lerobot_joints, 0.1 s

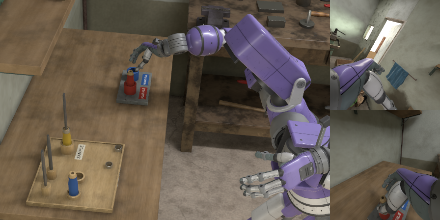R joints 56 85 -28 110 -141 67 -63, 542 -486 169, 58 14 -80, 29 -95 4, 46, tips 15 16 124, 24 78 125, 6 77 126, -10 40 66. L joints 123 147 -36 141 112 -56 94, 249 380 456, 84 -38 -38, -44 -89 -7, 96, tips 15 12 123, 21 -106 124, 4 -106 125, -13 -107 122. Torso joints 421. Base. Camera 523 1239 1291, -5 -79 -61, -100 2 6
{"right_j1.pos": 55.9, "right_j2.pos": 85.0, "right_j3.pos": -28.1, "right_j4.pos": 110.4, "right_j5.pos": -140.6, "right_j6.pos": 67.1, "right_j7.pos": -63.4, "right_grip.pos": 48, "right_thumb_x.pos": 14.8, "right_thumb_y.pos": 16.2, "right_thumb_z.pos": 124.4, "right_index_x.pos": 24.0, "right_index_y.pos": 77.6, "right_index_z.pos": 125.5, "right_middle_x.pos": 6.3, "right_middle_y.pos": 77.1, "right_middle_z.pos": 125.6, "right_ring_x.pos": -10.1, "right_ring_y.pos": 40.4, "right_ring_z.pos": 65.8, "left_j1.pos": 122.7, "left_j2.pos": 146.6, "left_j3.pos": -36.0, "left_j4.pos": 141.1, "left_j5.pos": 111.5, "left_j6.pos": -55.7, "left_j7.pos": 94.4, "left_grip.pos": 100, "left_thumb_x.pos": 15.0, "left_thumb_y.pos": 12.0, "left_thumb_z.pos": 123.1, "left_index_x.pos": 21.1, "left_index_y.pos": -105.6, "left_index_z.pos": 124.2, "left_middle_x.pos": 4.0, "left_middle_y.pos": -106.2, "left_middle_z.pos": 125.3, "left_ring_x.pos": -12.6, "left_ring_y.pos": -106.9, "left_ring_z.pos": 121.5, "t1.pos": 421.3, "forward.pos": 0.0, "left.pos": 0.0, "turn_left.pos": 0.0}

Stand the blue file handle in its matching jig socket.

{"right_j1.pos": 60.8, "right_j2.pos": 81.3, "right_j3.pos": -25.9, "right_j4.pos": 113.8, "right_j5.pos": -137.6, "right_j6.pos": 72.4, "right_j7.pos": -69.4, "right_grip.pos": 49, "right_thumb_x.pos": 14.9, "right_thumb_y.pos": 15.5, "right_thumb_z.pos": 124.4, "right_index_x.pos": 24.0, "right_index_y.pos": 78.1, "right_index_z.pos": 125.5, "right_middle_x.pos": 6.2, "right_middle_y.pos": 77.5, "right_middle_z.pos": 125.6, "right_ring_x.pos": -10.1, "right_ring_y.pos": 40.5, "right_ring_z.pos": 65.2, "left_j1.pos": 122.6, "left_j2.pos": 146.6, "left_j3.pos": -36.0, "left_j4.pos": 141.1, "left_j5.pos": 111.5, "left_j6.pos": -55.6, "left_j7.pos": 94.5, "left_grip.pos": 100, "left_thumb_x.pos": 15.0, "left_thumb_y.pos": 12.0, "left_thumb_z.pos": 123.1, "left_index_x.pos": 21.1, "left_index_y.pos": -105.6, "left_index_z.pos": 124.2, "left_middle_x.pos": 4.0, "left_middle_y.pos": -106.2, "left_middle_z.pos": 125.3, "left_ring_x.pos": -12.6, "left_ring_y.pos": -106.9, "left_ring_z.pos": 121.5, "t1.pos": 421.2, "forward.pos": 0.1, "left.pos": -0.1, "turn_left.pos": 0.0}
